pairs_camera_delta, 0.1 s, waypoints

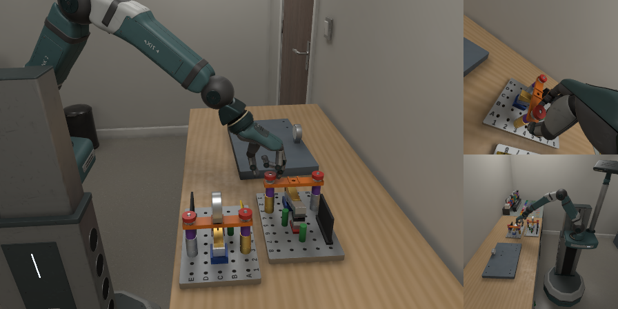R 87 45 912, 2 89 46, 97 8 -21, 22, tips 15 23 124, 14 76 126, 7 43 73. Base. Camera 596, -2 -89 -46

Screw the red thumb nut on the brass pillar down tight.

position x=-8 y=+8 z=-12 rotation rx=+0.0 ry=+1.1 rz=-1.1 grip=-3 thumb thumb_x=+0 thumb_y=+1 thumb_z=+0 index index_x=+1 index_y=-5 index_z=+0 middle middle_x=-1 middle_y=+0 middle_z=+1 | base forward=+0 left=+0 turn_left=+0.0
